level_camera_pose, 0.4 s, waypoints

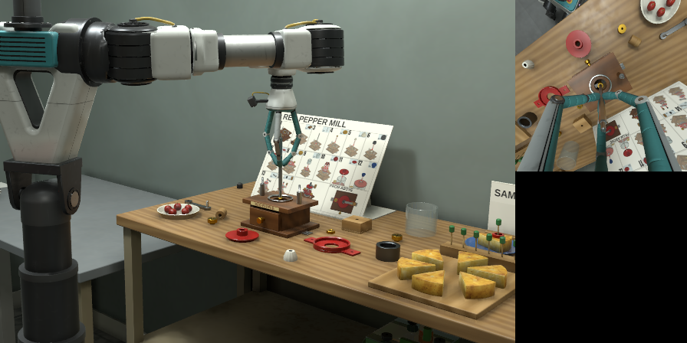R 66 383 1862, 1 100 2, 24 -3 97, 4, tips 0 -8 199, 8 4 199, -7 4 199. Base. Camera 566, 0 21 98, 100 -1 0
R517596715501600502524497597004t500500500i500500500m500500500 B500500500

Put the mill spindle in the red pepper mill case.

R517601715501600502524497597005t500511496i483491492m518490491
